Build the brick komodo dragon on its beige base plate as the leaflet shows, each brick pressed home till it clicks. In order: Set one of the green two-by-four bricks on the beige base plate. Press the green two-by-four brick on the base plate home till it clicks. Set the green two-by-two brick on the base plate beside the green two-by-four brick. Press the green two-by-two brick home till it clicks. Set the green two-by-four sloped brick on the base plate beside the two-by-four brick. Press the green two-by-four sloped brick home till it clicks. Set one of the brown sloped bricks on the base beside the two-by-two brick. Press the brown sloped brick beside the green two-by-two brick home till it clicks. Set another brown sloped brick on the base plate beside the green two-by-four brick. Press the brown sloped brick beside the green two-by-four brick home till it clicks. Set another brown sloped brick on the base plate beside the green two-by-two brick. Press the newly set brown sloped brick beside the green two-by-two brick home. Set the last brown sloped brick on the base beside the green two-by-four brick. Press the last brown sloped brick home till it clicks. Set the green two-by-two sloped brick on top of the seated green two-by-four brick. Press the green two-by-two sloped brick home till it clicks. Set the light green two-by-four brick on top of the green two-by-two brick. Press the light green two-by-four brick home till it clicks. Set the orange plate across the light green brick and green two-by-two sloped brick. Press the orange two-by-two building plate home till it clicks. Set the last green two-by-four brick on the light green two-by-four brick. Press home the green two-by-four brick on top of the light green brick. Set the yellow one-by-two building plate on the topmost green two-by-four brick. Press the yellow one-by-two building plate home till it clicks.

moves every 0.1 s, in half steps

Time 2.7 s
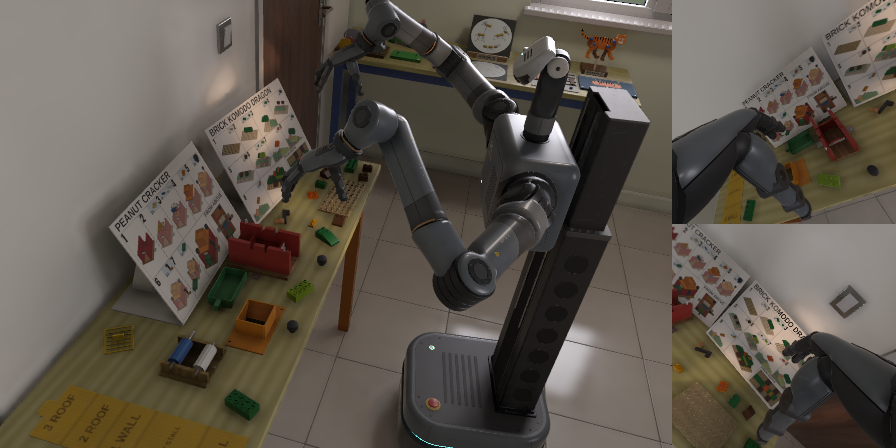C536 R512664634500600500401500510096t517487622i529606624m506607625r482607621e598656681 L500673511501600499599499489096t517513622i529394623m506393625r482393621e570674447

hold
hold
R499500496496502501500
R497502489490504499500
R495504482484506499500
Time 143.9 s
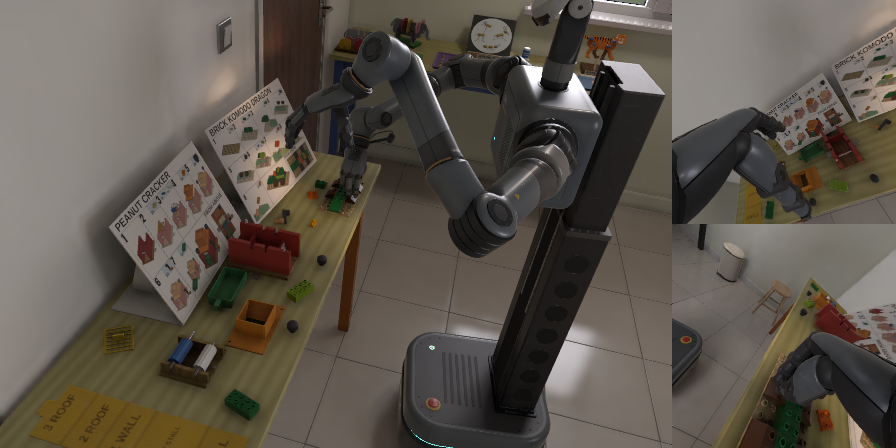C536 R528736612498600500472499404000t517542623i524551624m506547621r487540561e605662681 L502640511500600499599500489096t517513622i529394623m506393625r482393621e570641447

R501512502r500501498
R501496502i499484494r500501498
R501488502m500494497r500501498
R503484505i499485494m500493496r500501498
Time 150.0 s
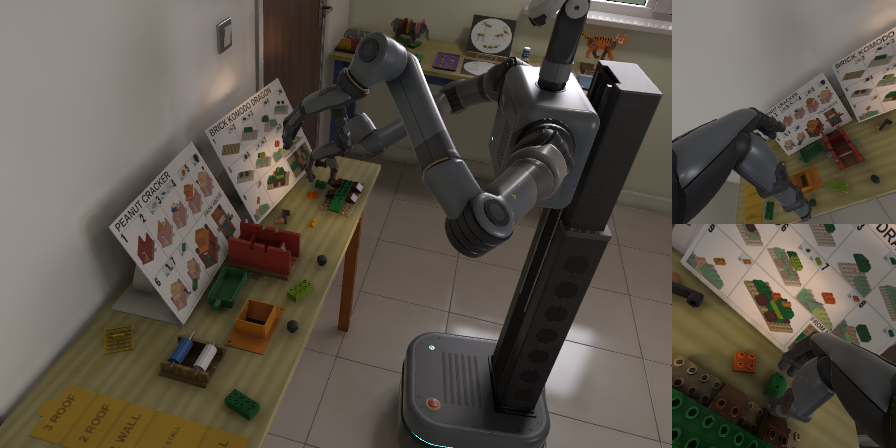C536 R503739633500600500404500529042t517517623i526577625m506576624r487540567e604679672 L500641511501600499599499489096t517513622i529394623m506393625r482393621e570642447

R500514500
R500510500
hold
hold
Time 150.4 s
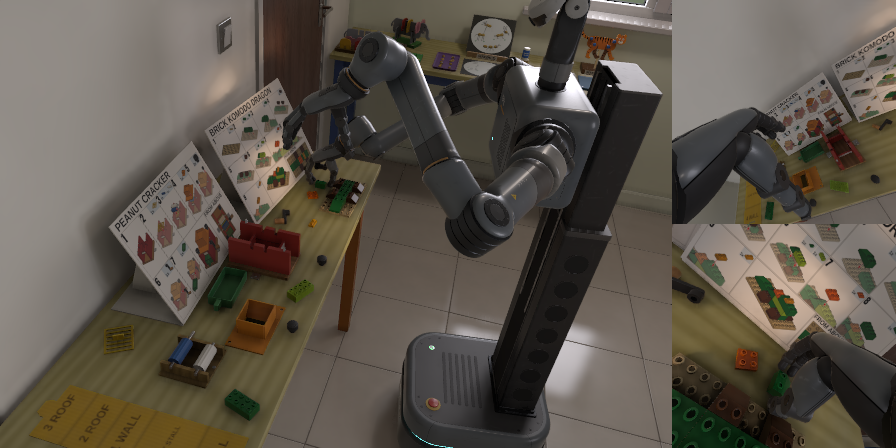C536 R503741633500600500404500529042t517518623i526577625m506576624r487540567e605680672 L500641511501600499599499489096t517513622i529394623m506393625r482393621e570642447

Rt500502500i500499500m500499500
Rt500505500i500495500m500495500
Rt500505500
Rt500504500i500495500m500495500
Rt500504500i500495500m500495500
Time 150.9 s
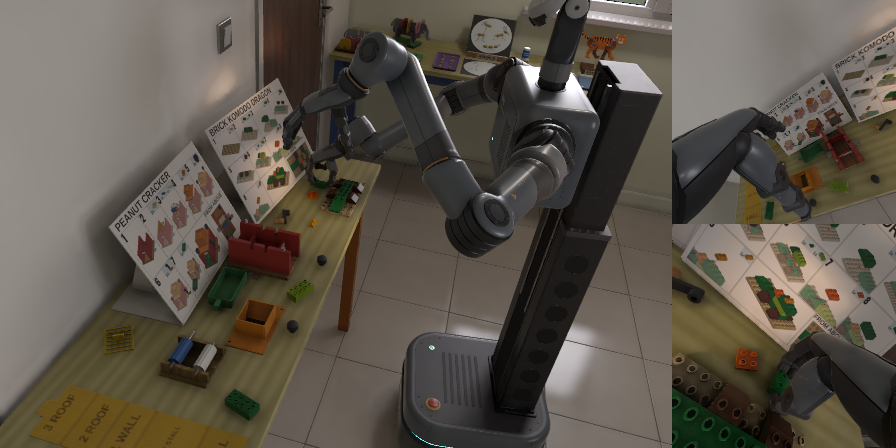C536 R503741633500600500404500529032t517522623i526572625m506571624r487540567e605680672 L500641511501600499599499489096t517513622i529394623m506393625r482393621e570642447

Ri500495500m500495500
Rt500499500i500495500m500499500
Rt500507499i500497500m500497499r500500499
Rt501519495i499493498m500492497r500500497
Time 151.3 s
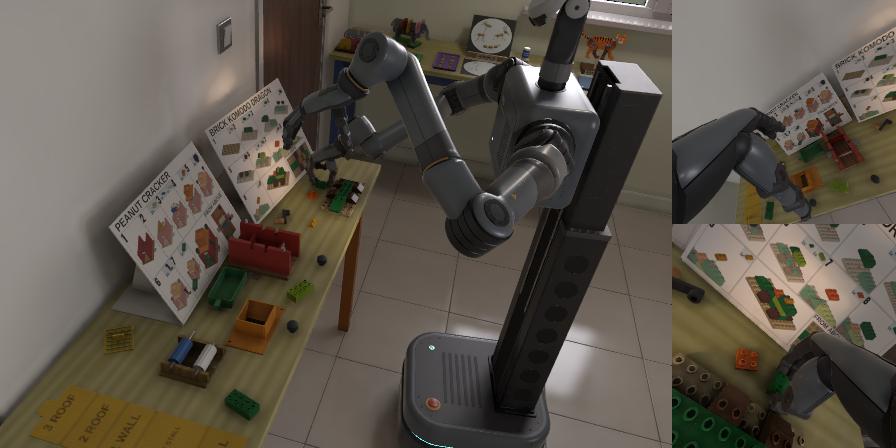C536 R503741633500600500404500529029t517522624i525568625m506568625r487540567e605680672 L500641511501600499599499489096t517513622i529394623m506393625r482393621e570642447

Rt503529491i499489496m500488495
Ri499487496m500487495r500500497
Rt503527491i499486496m500486495r500500497
Rt503527491r500500497
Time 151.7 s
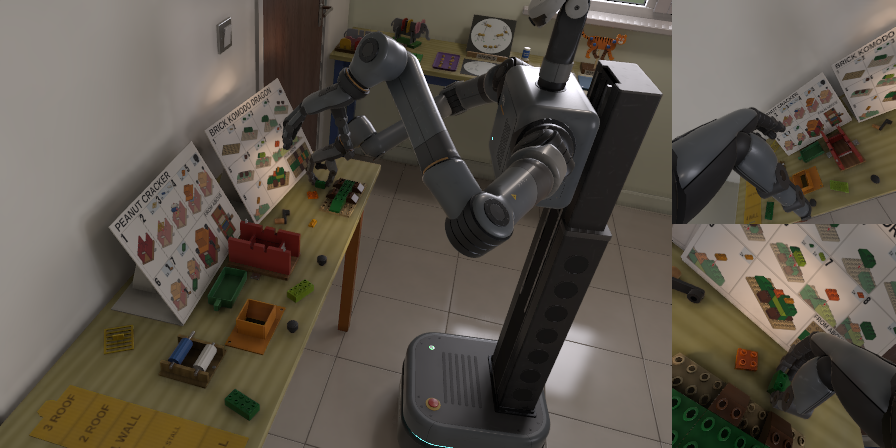C536 R503741633500600500404500529026t517526623i525568624m506568624r487540563e605680672 L500641511501600499599499489096t517513622i529394623m506393625r482393621e570642447

Rr500500497
Rr500500497
hold
R500488500500498500500r500501498
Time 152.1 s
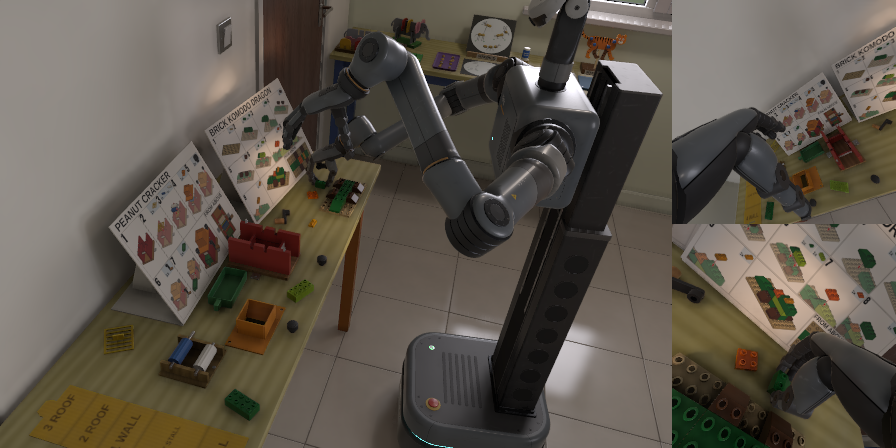C536 R503741633500600500404500529026t517526623i525568624m506568624r487540559e605680672 L500641511501600499599499489096t517513622i529394623m506393625r482393621e570642447

R500474500500494500500
R500470500500484500500
R501478498500472500500r500501499
R502484501500464500500
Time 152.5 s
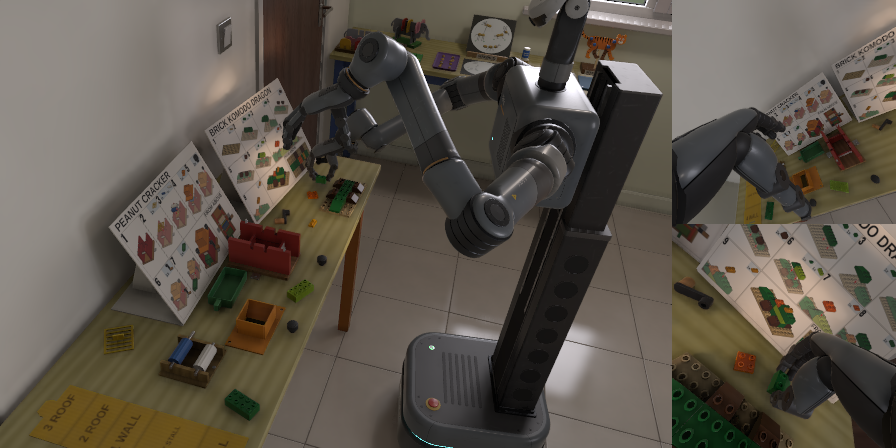C536 R503736633500600500401500517026t517526623i525568624m506568624r487541558e605676675 L500641511501600499599499489096t517513622i529394623m506393625r482393621e570642447

R502486499500462500500
R502486499500464500500r500501499e502460521
R503486497500464500500
R503486497500464500500
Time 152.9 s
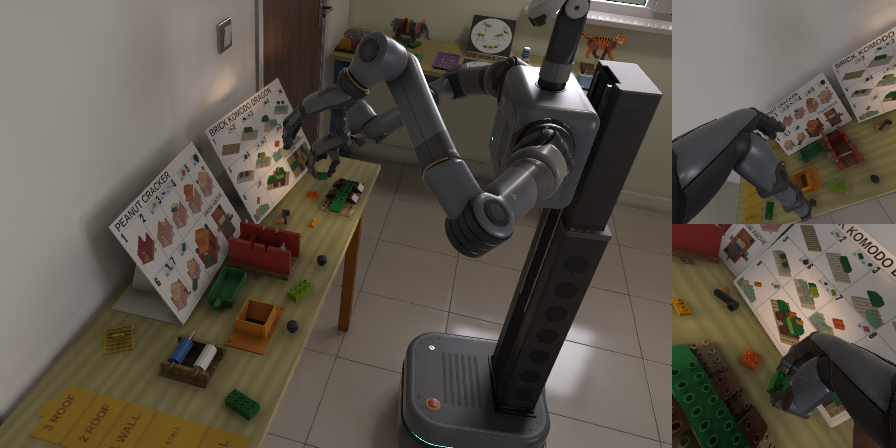C536 R504733633500600500401500489026t517526623i525568624m506568624r486542557e606668679 L500641511501600499599499489096t517513622i529394623m506393625r482393621e570642447

R503488497498464499500
R503488497498464501500
R505488497500464500500
R506488495500464500500
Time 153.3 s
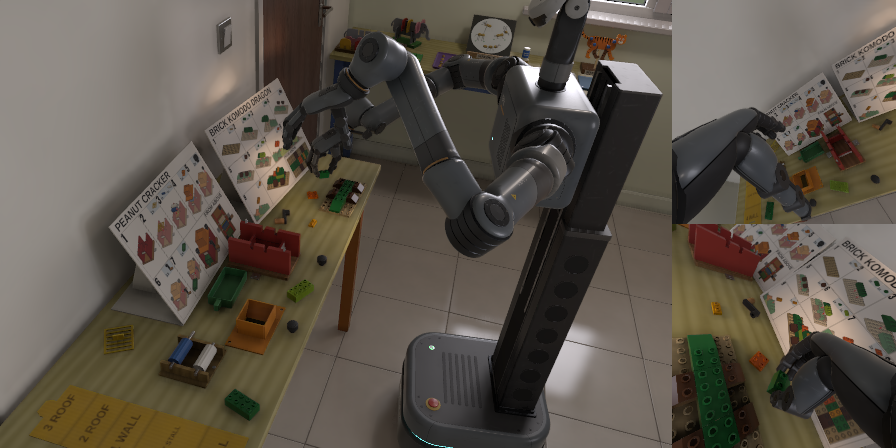C536 R504730632499600500407499462026t517526623i525568624m506568624r486543556e605661681 L500641511501600499599499489096t517513622i529394623m506393625r482393621e570642447

R504488493500464500500
R506492493500464500500
R506490493500462500500
R507490496501462498500
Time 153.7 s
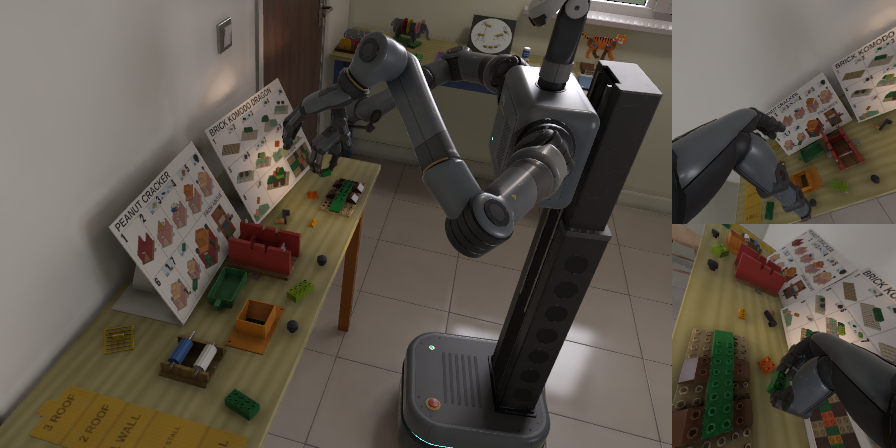C536 R506728630499600500421499438026t517526623i525568624m506568624r486543556e603656682 L500641511501600499599499489096t517513622i529394623m506393625r482393621e570642447

R508492494501464498500
R509492492500464500500
R507492492500464500500
R507492492500462500500
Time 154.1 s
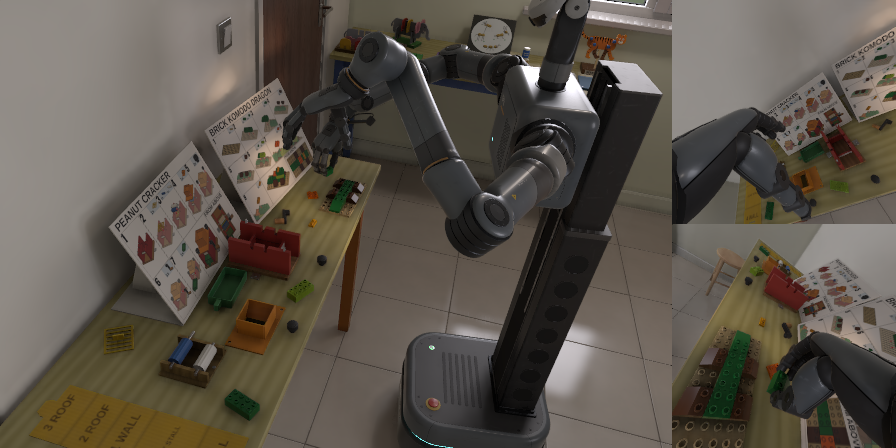C536 R507726629499600500441499419026t517526623i525568624m506568624r486543556e600655681 L500641511501600499599499489096t517513622i529394623m506393625r482393621e570642447

R509494492500462500500
R509494492500464500500
R509494490500464500500
R509494492500464500500
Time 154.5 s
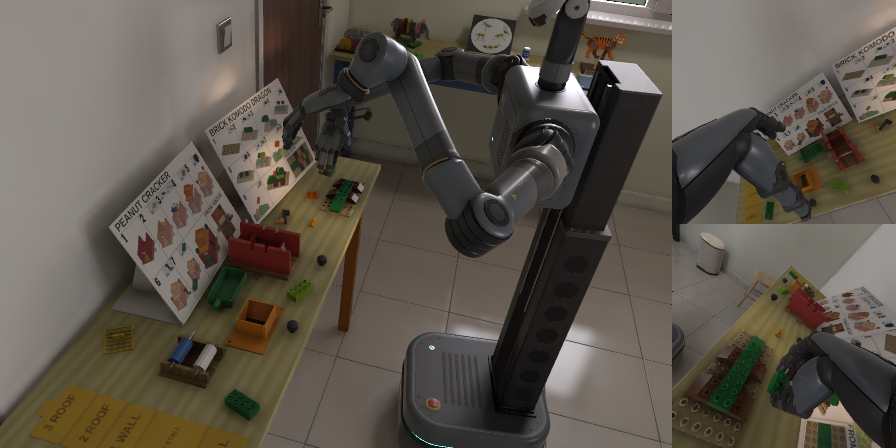C536 R509725627499600499466499406026t517526623i525568624m506568624r486543556e596656679 L500641511501600499599499489096t517513622i529394623m506393625r482393621e570642447

R509494492500464500500t504527491
R509496490500462500500e477502487
R509496492500462500500e475500486
R509498492500464500500
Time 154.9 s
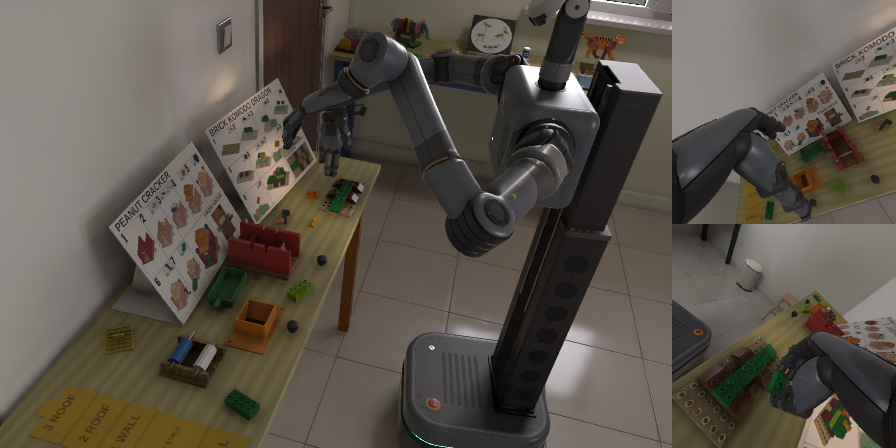C536 R511724625499600499494499400026t517526623i525568624m506568624r486543556e592657677 L500640511501600499599499489096t517513622i529394623m506393625r482393621e570641447

R511498491500464500500
R509496490500464500500
R509496492502464499500
R509498490502464499500
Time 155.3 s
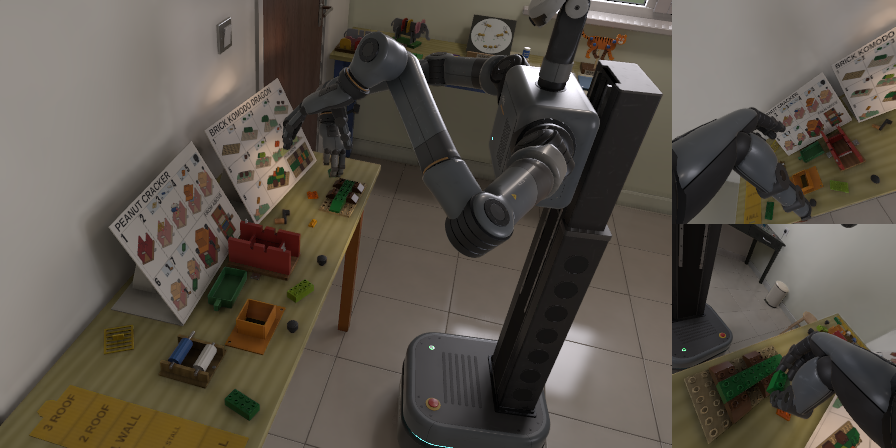C536 R513723623499600499521499402026t517526623i525568624m506568624r486543556e587659673 L500640511501600499599499489096t517513622i529394623m506393625r482393621e570642447

R509498490500464500500
R509498490500464500500
R509498490500464500500
R509498490500464500500
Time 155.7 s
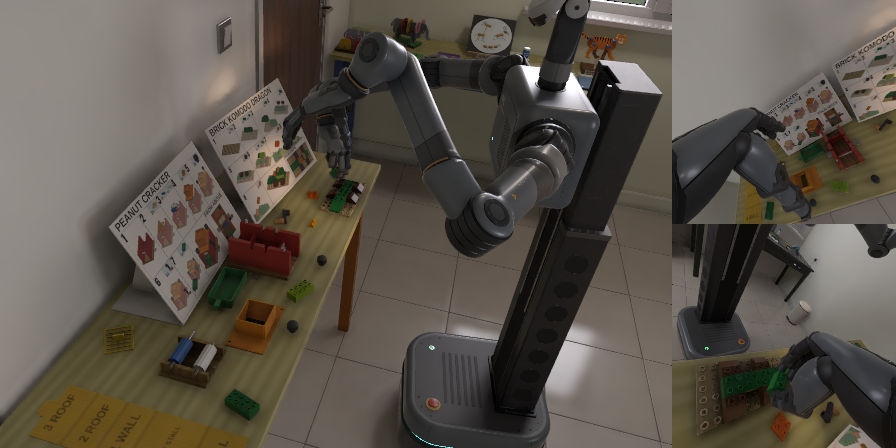C536 R515723621499600498547499412026t517526623i525568624m506568624r486543556e582660669 L500640511501600499599499489096t517513622i529394623m506393625r482393621e570642447

R511500493500464500500
R509500490500464500500e478494483
R509500492500464500500
R509500490500464500500
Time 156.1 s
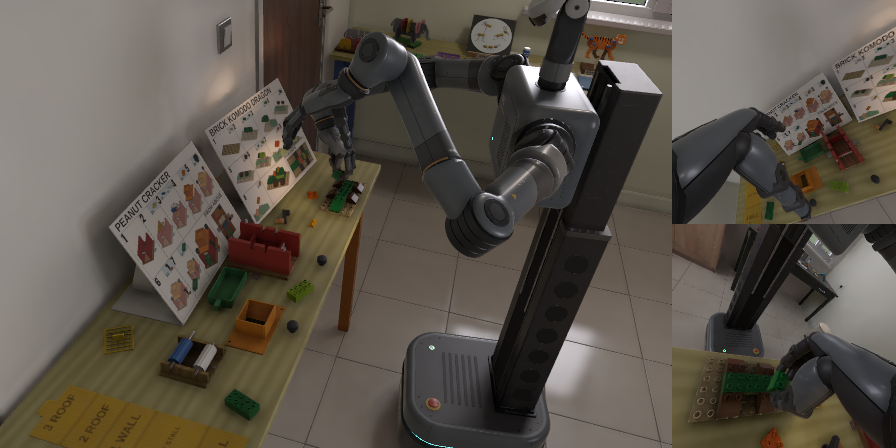C536 R517723619499600498570499428026t517526623i525568624m506568624r486543556e578659666 L500640511501600499599499489096t517513622i529394623m506393625r482393621e570641447

R509502490502464501500
R509504492502464501500
R509506492501464498500
R506508493501464498500
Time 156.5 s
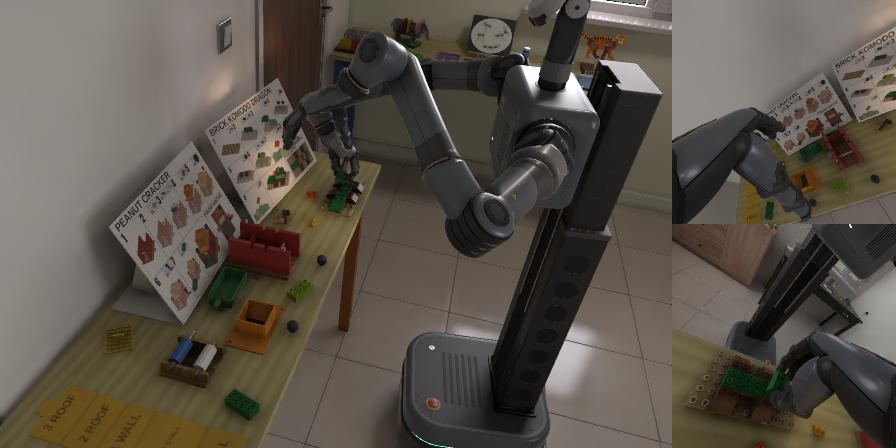C536 R519724618500600498587499450026t517526623i525568624m506568624r486543556e574660662 L500641511501600499599499489096t517513622i529394623m506393625r482393621e570642447

R504510495500466500500
R503514497500472500500
R502516501500482500500
R502512501500492500500
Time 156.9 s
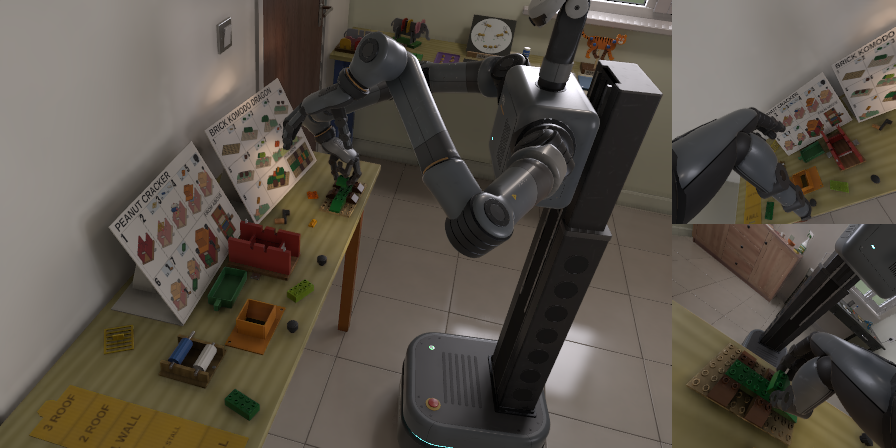C536 R520727617500600498595499469026t517526623i525568624m506568624r486543556e572661658 L500641511501600499599499489096t517513622i529394623m506393625r482393621e570642447

hold
hold
hold
R501504496502498501500
R504508495502498499500
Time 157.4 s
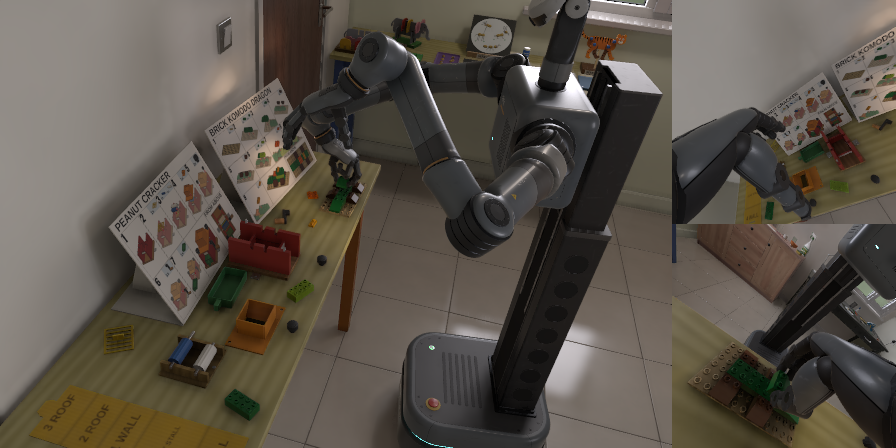C536 R520728617500600498596499471026t517526623i525568624m506568624r486543556e572662658 L500640511501600499599499489096t517513622i529394623m506393625r482393621e570642447

R503512497
R502514499
R500518500
R500520500
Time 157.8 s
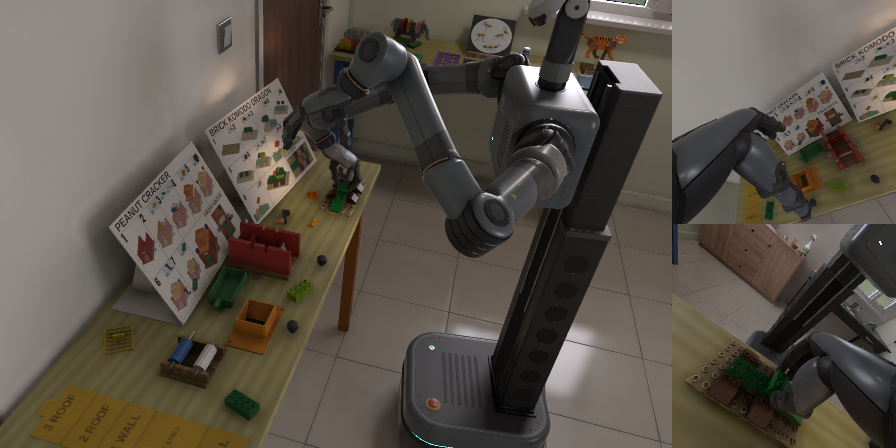C536 R520731616501600499596498471026t517526623i525568624m506568624r486543556e571663657 L500641511501600499599499489096t517513622i529394623m506393625r482393621e570642447

R500518500
R500514500
R500508500
hold
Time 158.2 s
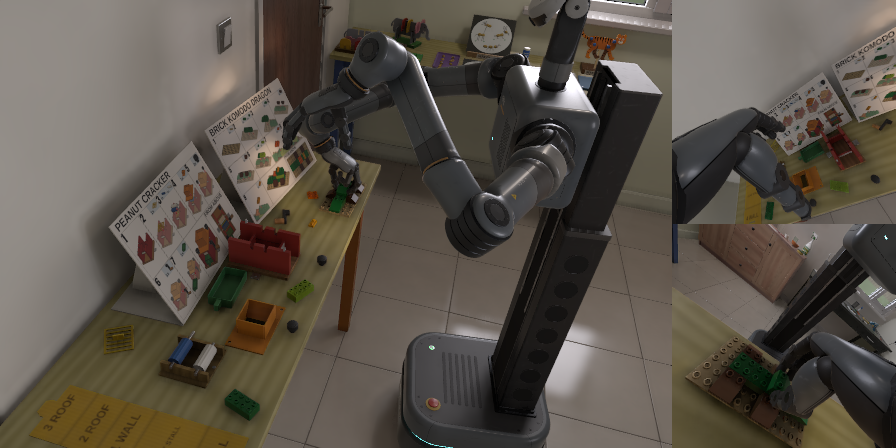C536 R520734616501600499596499471026t517526623i525568624m506568624r486543556e571664656 L500640511501600499599499489096t517513622i529394623m506393625r482393621e570642447

hold
hold
R500502500502498501500
R501502498502496499500
R501502496501496498500
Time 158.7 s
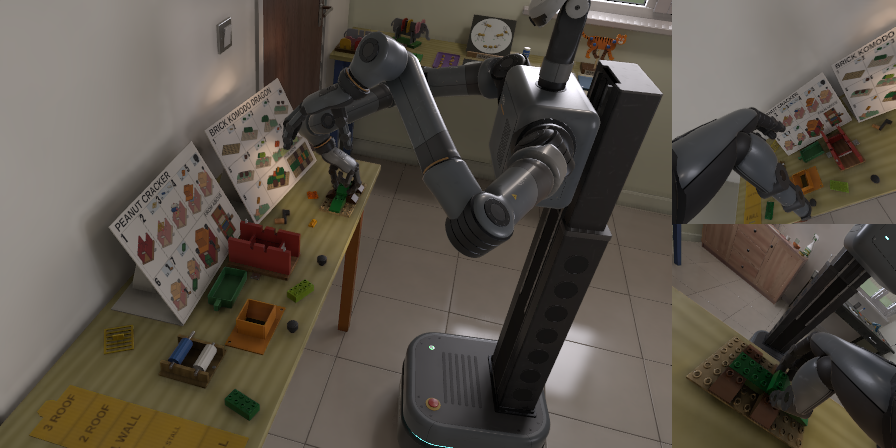C536 R520734616502600500596498473026t518526623i525568624m506567624r486543556e571664656 L500640511501600499599499489096t517513622i529394623m506393625r482393621e570642447

R501502496
R502502501500502500500
R503502503500504500500
R499502504500500500500
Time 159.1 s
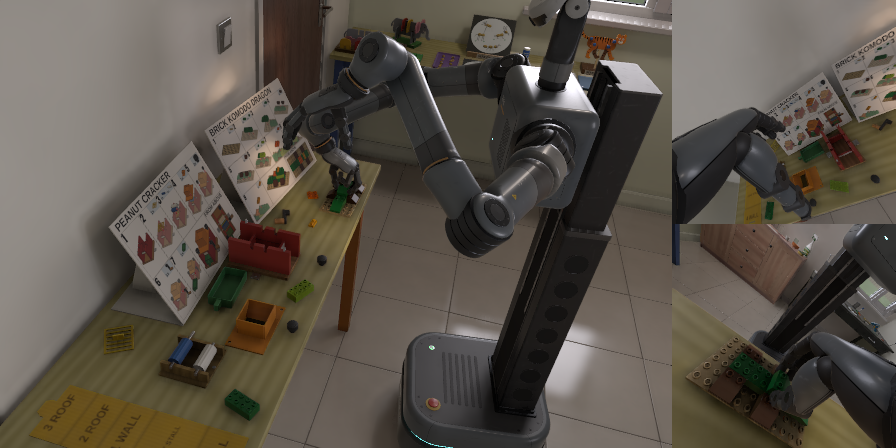C536 R520734616502600500596498472026t517526623i525568624m506567624r486543556e571664656 L500641511501600499599499489096t517513622i529394623m506393625r482393621e570642447

R495502503500496500500
R496502501500500500500
R497502497500504500500
R499502498
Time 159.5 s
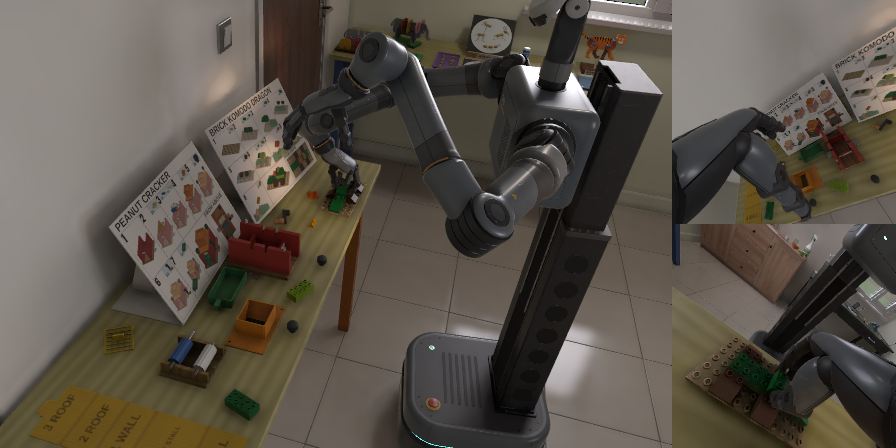C536 R520734616502600500596498471026t517526623i525568624m506567624r486543556e571664655 L500640511501600499599499489096t517513622i529394623m506393625r482393621e570642447

R502502499500500500500
hold
R502504501
R499508502
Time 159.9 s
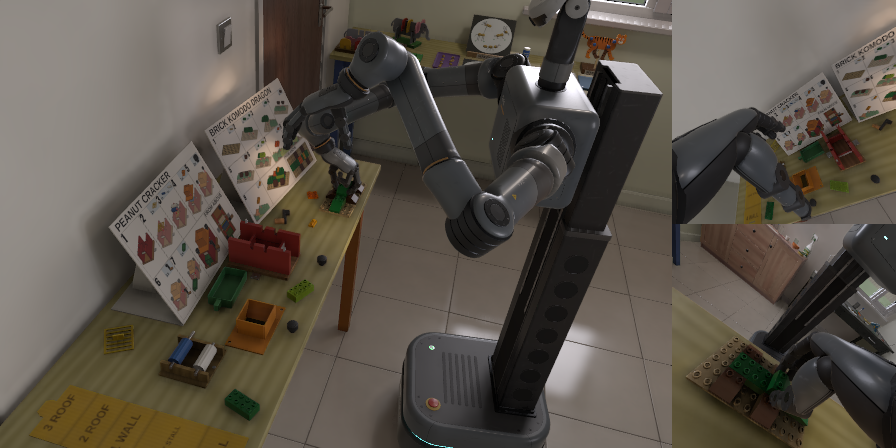C536 R520734616502600500596498472026t517526623i525568624m506567624r486543556e571664655 L500640511501600499599499489096t517513622i529394623m506393625r482393621e570642447

R499512502
R499516502
R499518502
R499520502500500500500
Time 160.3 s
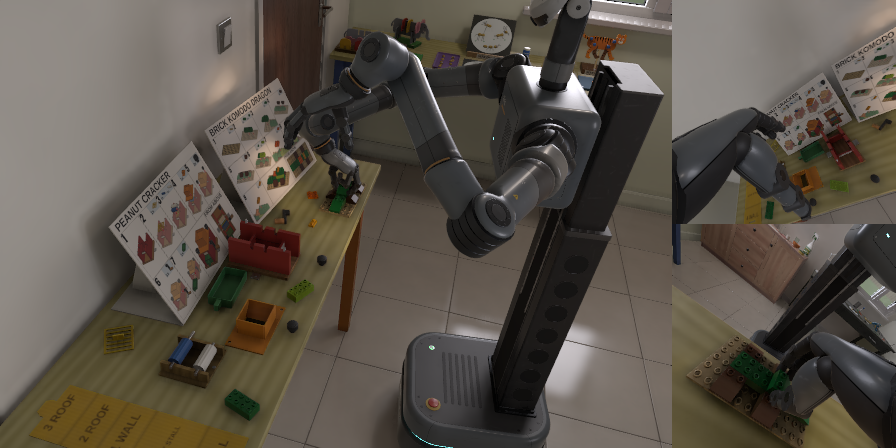C536 R520734616501600500596499472025t518526623i525568625m506568624r486543556e571665655 L501640510500600499599499489096t517513622i529394623m506393625r482393621e570641447

hold
R499512502
R499506502e498494501
hold
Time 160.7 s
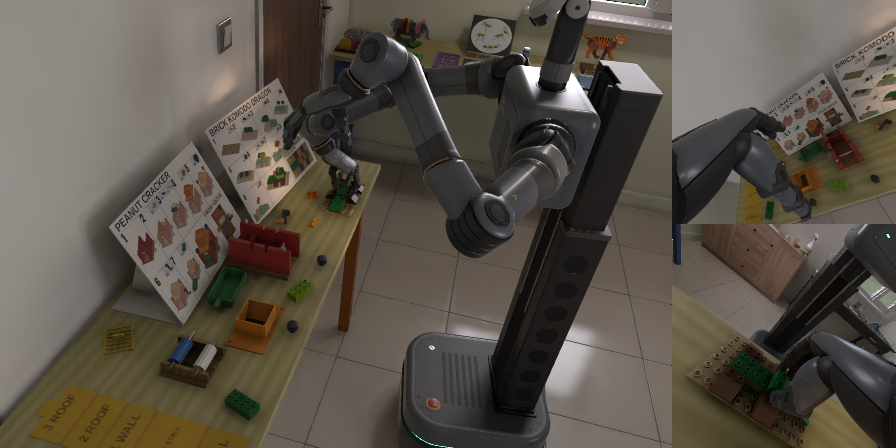C536 R520734616501600500596499472025t518526623i525568625m506568624r486543556e571664655 L500641511501600499599499489096t517513622i529394623m506393625r482393621e570642447

hold
hold
R501502502
R501500502t501520494i499489497m500490496
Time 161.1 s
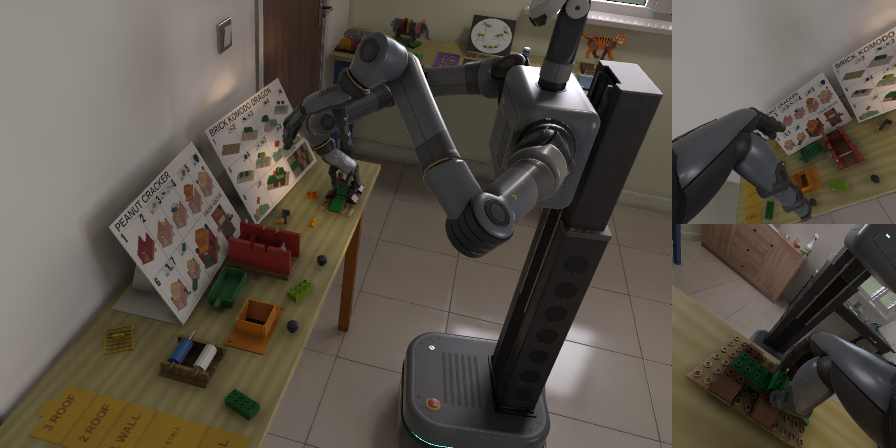C536 R520734616501600500596499472026t518526623i525568625m506568624r486543556e570664655 L500641511501600499599499489096t517513622i529394623m506393625r482393621e570642447

R500500500t500507499i500496499m500496499
R500500500t500499500i500501500m500501500
Rt500499500i500501500m500501500
Rt500499500i500502500m500502500
Rt500498500i500502500m500502500
Rt500495500i500504500m500504500r500499502
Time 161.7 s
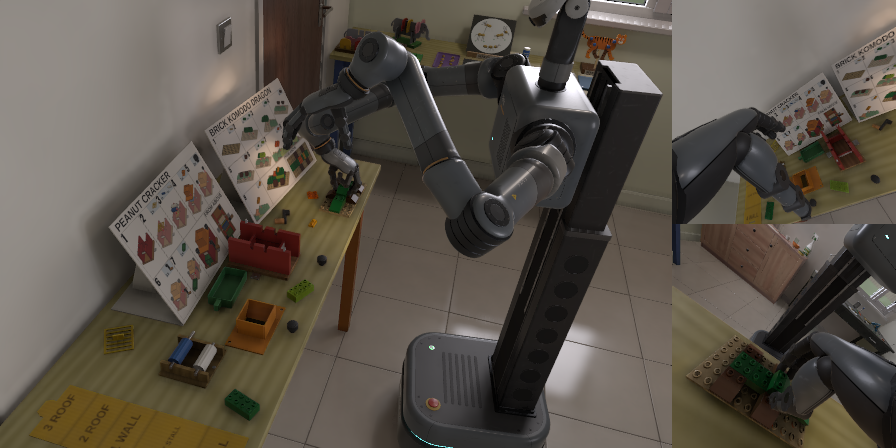C536 R520734616501600500596499472031t517523623i526571625m506570625r486543556e571664655 L500640511501600499599499489096t517513622i529394623m506393625r482393621e570642447

Rr500499505
Rr500499505
Rt500499500r500499506
R500498500r500499505
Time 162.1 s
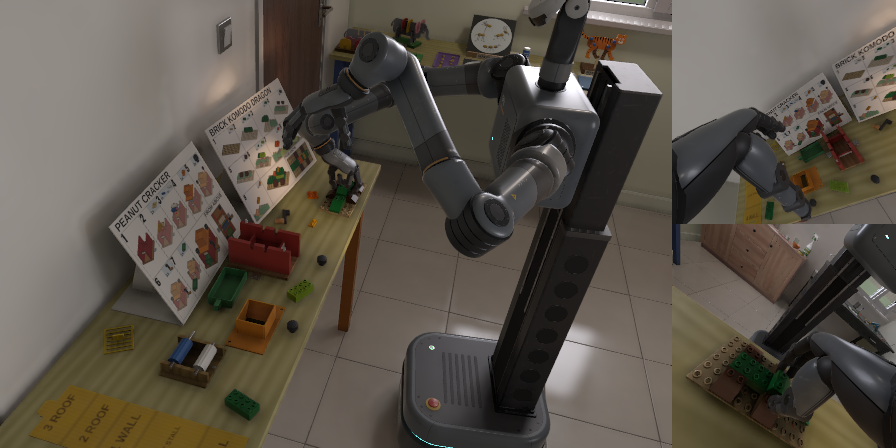C536 R520734616502600500596498472038t517519623i526574625m506574625r487541562e570664655 L500641511501600499599499489096t517513622i529394623m506393625r482393621e570642447

R501484498t500501500r500499504
R499470496t500503500i500497500m500497500
R500468494t500508500i499491500m500491500r500500501
R500474492499502502500t499511500i499489500m500489500
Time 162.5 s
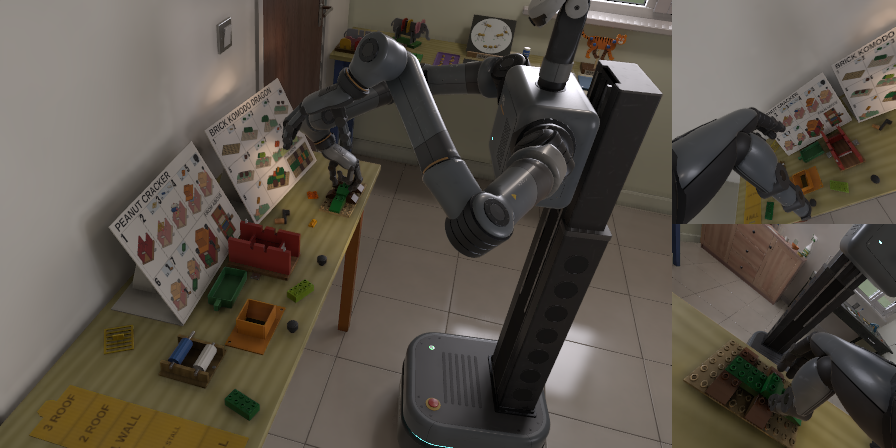C536 R520730615502600500596498472031t517522623i526570625m506570625r487540566e570662656 L500640511501600499599499489096t517513622i529394623m506393625r482393621e570642447

R500482494t500503500i500498500m500498500
R499490496501502502500t501511498i500495499m500495498r500500498
Rt500502500i500497500m500498500r500500501
R500500500500502500500t500502501m500497500r500500501
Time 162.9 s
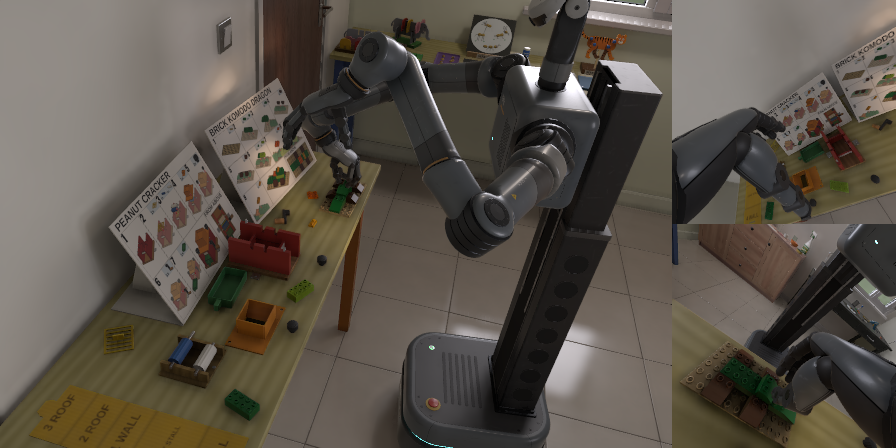C536 R520727614500600500596500471014t517532623i525563624m506563624r487540566e571661657 L500641511501600499599499489096t517513622i529394623m506393625r482393621e570642447

R500500500t500501500i500498500m500499500r500500501
Rt501511497i499494498m500494498r500500497
Rt500503500i500495500m500496500r500500501
Rt499501501m500497501r500500501
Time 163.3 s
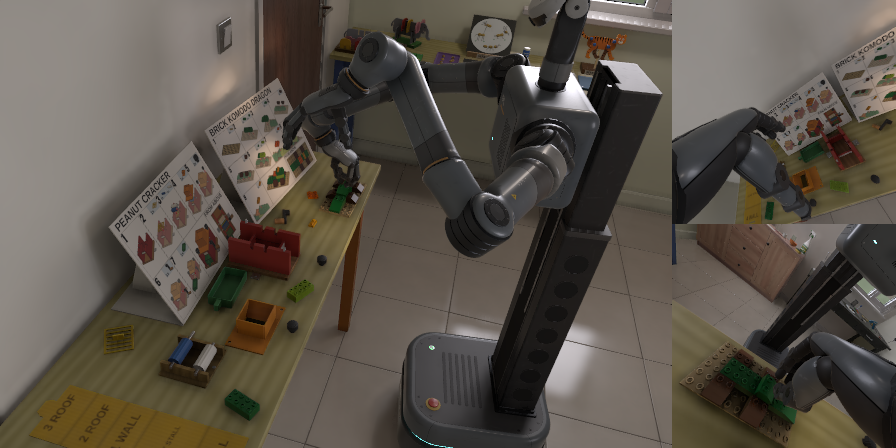C536 R520727614500600500595500470004t518537622i524558624m506558623r487540565e571661657 L500641511501600499599499489096t517513622i529394623m506393625r482393621e570642447

Rt499499502i500497501m500497501
Rt500502501i500495500m500496500
Rt500504500i499494500m500495500
Rt500506500m500495500
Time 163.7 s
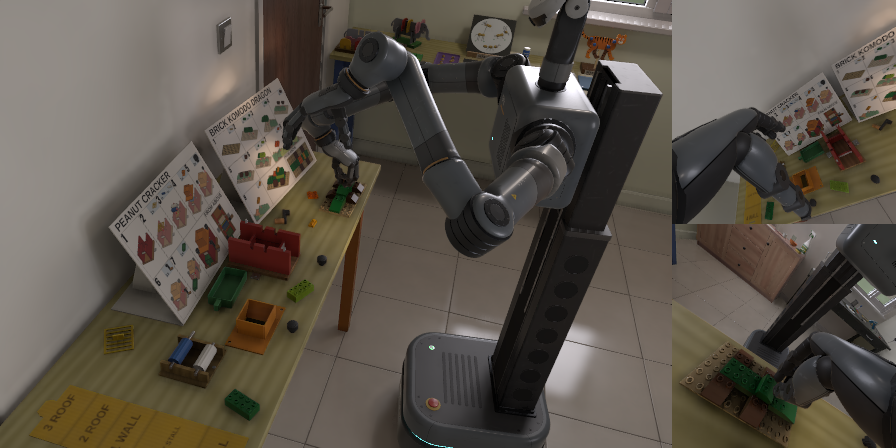C536 R520727614500600500595500470000t517537624i524553625m506554624r487540567e571661657 L500641511501600499599499489096t517513622i529394623m506393625r482393621e570642447

Rt500505498i500497498m500498499
R500504500t501515495i499492497m500494497r500500498
R500512500t502517493i499491496m500493496r500500497
R500520500t501507498i500495498m500497499r500500497
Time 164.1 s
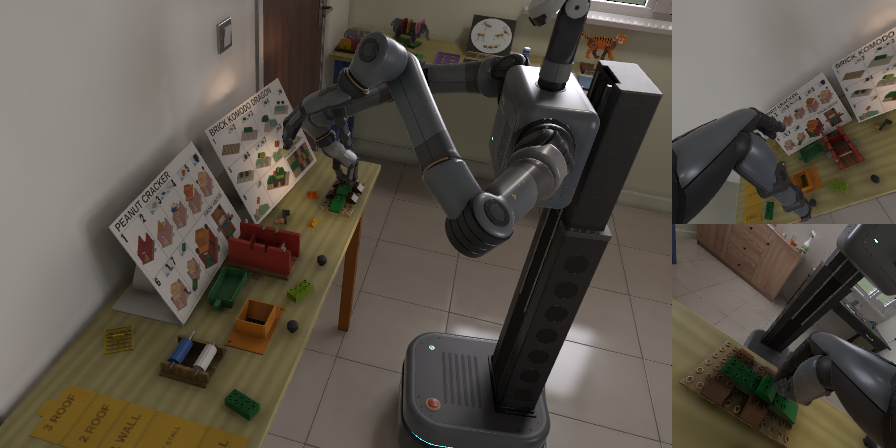C536 R520728614500600500595500470000t516543623i524552625m506550623r487540565e571662657 L500640511501600499599499489096t517513622i529394623m506393625r482393621e570642447

R500528500t501502500i500497499m500500501r500500497
R499528502r500500497
R501536502t501503499i500498500r500500497
R499540502r500501498
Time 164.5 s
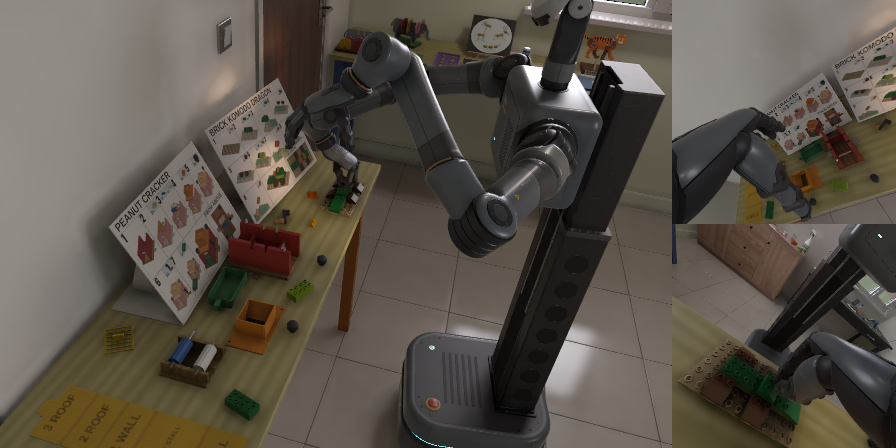C536 R520730614500600501595500470000t516540624i524549624m506551624r487540561e570663656 L502640510500600499599500489096t517513622i529394623m506393625r482393621e570641447

Rt501504498i500501500r500501500
R494530505t501505498
R494512505i500503500
R494500505t501504499i500502501
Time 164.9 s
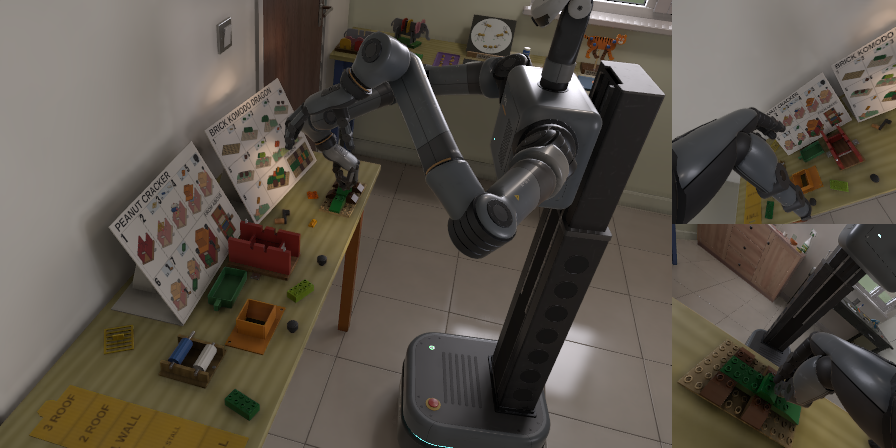C536 R520730614500600501595500470000t516540623i524550624m506550624r487541561e571663656 L501640510500600499599499489096t517513622i529394623m506393625r482393621e570642447

R494494505
R493492504i500499500
R489496503
R489506503t501503499
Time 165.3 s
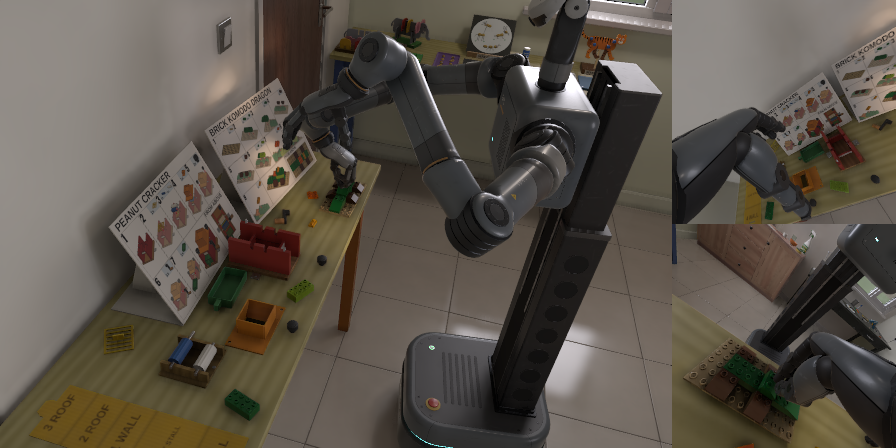C536 R518729615500600500595500470000t516540623i524552625m506551624r487541561e570662655 L500640511501600499599499489096t517513622i529394623m506393625r482393621e570642447

R493520502
R498528501
R502528501
R501532502
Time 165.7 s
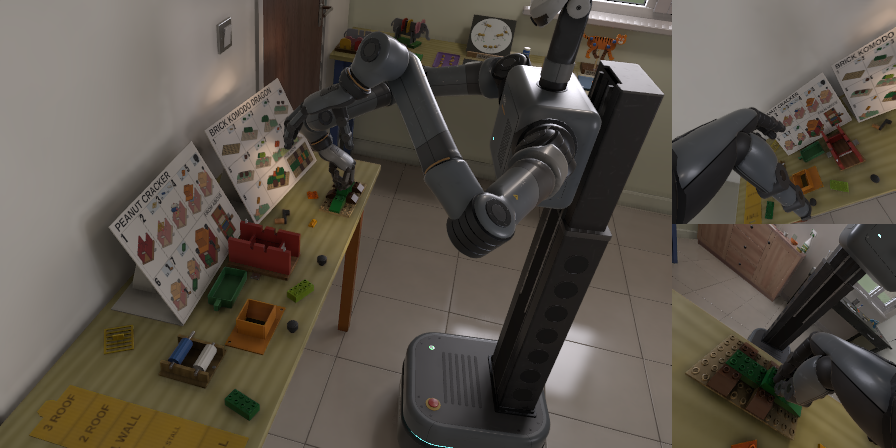C536 R518731615500600500595500470000t516540623i524550624m506551624r487541561e569663654 L501640510500600499599500489096t517513622i529394623m506393625r482393621e570641447

hold
R494522505
R496504505t501504499e500494506
R497490503
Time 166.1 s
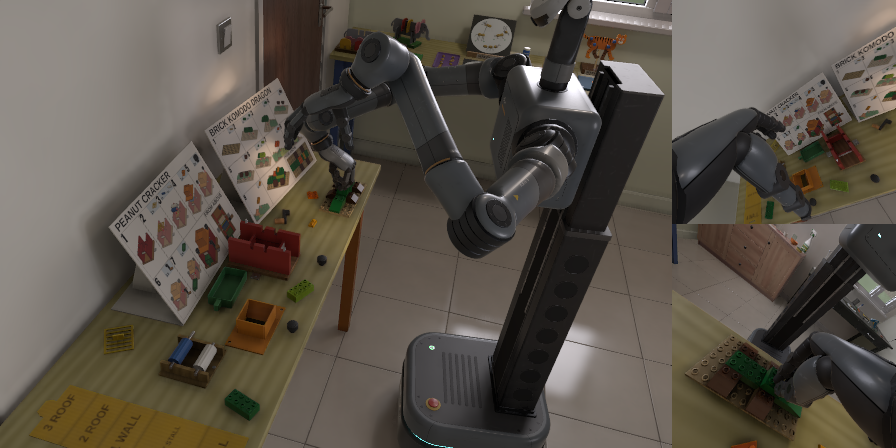C536 R518731615500600501595500470000t516540623i524550624m506551624r487541561e569663654 L501641510501600499599499489096t517513622i529394623m506393625r482393621e570642447

R499480502
R502472501t500501499i500501500m500501500e501480511
R502464501t500494500i501508501m500509500r500499503e493470508
R500470500t500485501i501513501m500518502r500499505e494470507
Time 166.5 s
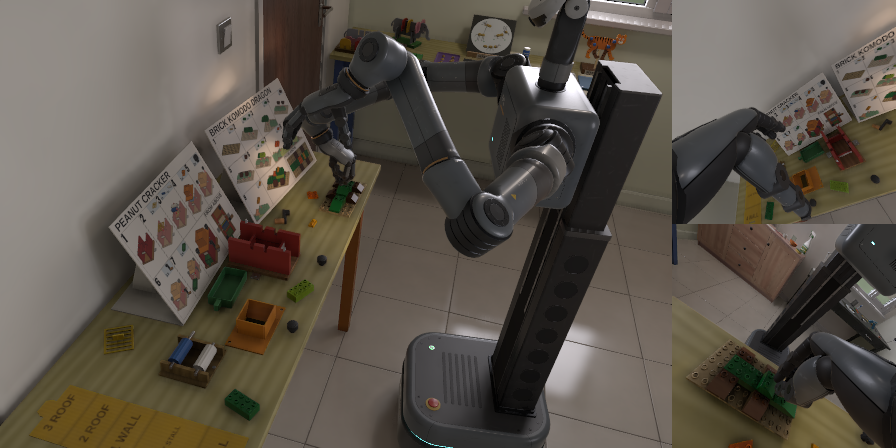C536 R518725615500600500595500470000t516539623i524554625m506553624r487541562e569659656 L500640511501600499599499489096t517513622i529394623m506393625r482393621e570642447

Rt500483501i501515501m500515500r500499505
Ri501512499m500510499r500500503
Rt501495500m500504499
hold
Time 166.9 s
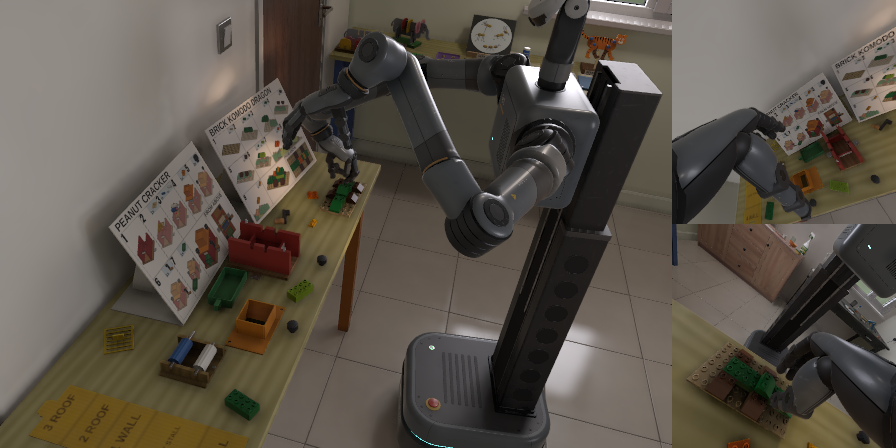C536 R517724615500600500595500470030t516523624i526570625m506569624r487540567e569657657 L500641511501600499599499489096t517513622i529394623m506393625r482393621e570642447

Rt501500500i500501500
Lr500501500
Lr502518501
Lr504547491
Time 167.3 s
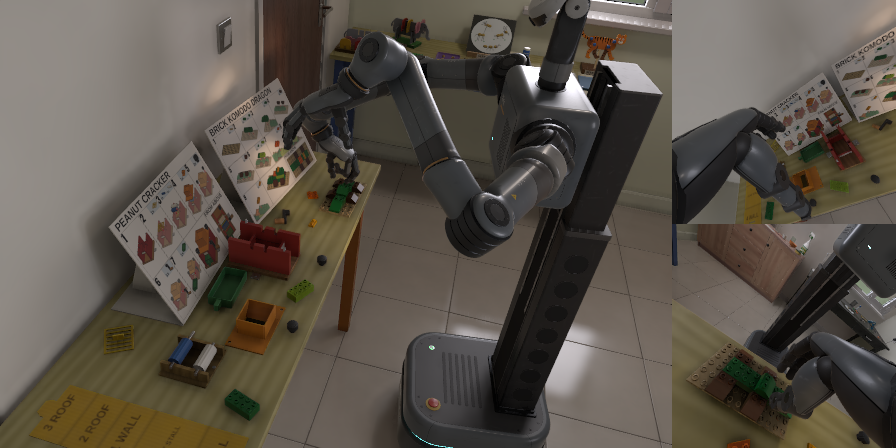C536 R517724615500600500595500470031t517523624i526571625m506570624r487540567e569657657 L500640511501600499599499489096t517513622i529394623m506393625r483399622e570642447

Lr505561462
Lr503543447
hold
hold
